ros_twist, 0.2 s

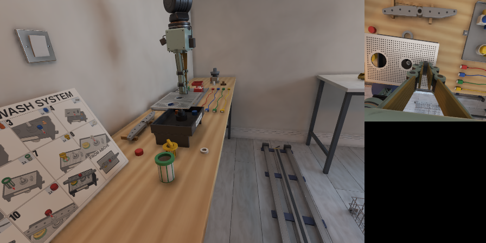R 677 -457 988, 0 0 -100, 0 -100 0, 11. Base. Camera 426 307 1162, 31 -87 -39, -95 -30 -7

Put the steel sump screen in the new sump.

twist: {linear: {x: -0.001, y: -0.005, z: -0.077}, angular: {x: 0.06, y: 0.00, z: 0.00}}
gripper: {position: 0.000}
cmd_vel: {linear: {x: 0.000, y: 0.000}, angular: {z: 0.00}}
